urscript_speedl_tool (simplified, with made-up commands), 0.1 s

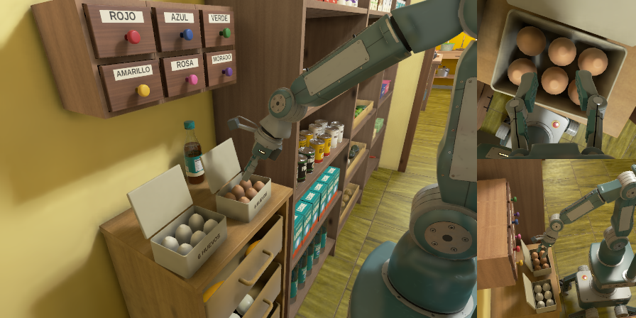R 9 328 619, -48 87 9, 16 -1 99, 35. Camera 429, -2 42 91, 100 4 0

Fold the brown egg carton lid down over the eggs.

speedl(in_tool([0.115, 0.034, -0.055, -0.05, 0.68, 0.14]), a=5)
rq_move(255)
